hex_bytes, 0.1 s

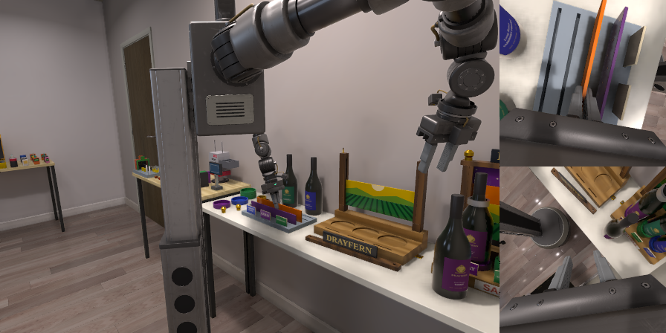R 421 151 694, -7 94 33, 98 0 20, 40. L 120 482 1422, 22 94 -26, -77 0 -63, 5. Base. Camera 542, -1 19 98, 100 4 0

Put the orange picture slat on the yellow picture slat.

800800800800800800A2087A7EB709800800800F47800800800
